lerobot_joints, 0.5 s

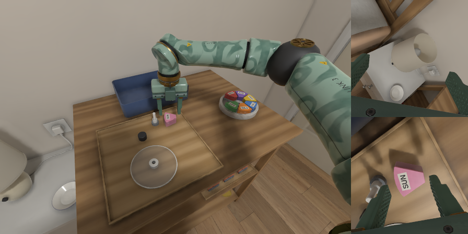R joints 112 34 -98 83 -116 104 35, 601 -193 862, -1 1 -100, -32 -95 -1, 56. L joints 65 127 -10 127 -103 85 57, 399 460 1166, 70 29 -66, 65 -63 42, 110. Torso joints 184. Base. Head -25 43. Camera 214 -35 1221, 66 -31 -68, -42 -91 0
{"right_j1.pos": 112.1, "right_j2.pos": 34.2, "right_j3.pos": -97.6, "right_j4.pos": 83.4, "right_j5.pos": -116.2, "right_j6.pos": 104.3, "right_j7.pos": 34.6, "right_grip.pos": 51, "left_j1.pos": 65.0, "left_j2.pos": 126.9, "left_j3.pos": -10.3, "left_j4.pos": 127.3, "left_j5.pos": -102.7, "left_j6.pos": 85.2, "left_j7.pos": 56.6, "left_grip.pos": 100, "t1.pos": 184.1, "forward.pos": 0.0, "left.pos": 0.0, "turn_left.pos": 0.0, "pan.pos": -25.0, "tilt.pos": 42.9}

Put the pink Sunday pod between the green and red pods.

{"right_j1.pos": 110.5, "right_j2.pos": 34.1, "right_j3.pos": -97.9, "right_j4.pos": 83.7, "right_j5.pos": -117.3, "right_j6.pos": 102.6, "right_j7.pos": 35.8, "right_grip.pos": 51, "left_j1.pos": 65.0, "left_j2.pos": 126.9, "left_j3.pos": -10.3, "left_j4.pos": 127.3, "left_j5.pos": -102.7, "left_j6.pos": 85.2, "left_j7.pos": 56.6, "left_grip.pos": 100, "t1.pos": 184.1, "forward.pos": 0.1, "left.pos": 0.0, "turn_left.pos": 0.0, "pan.pos": -25.0, "tilt.pos": 42.9}
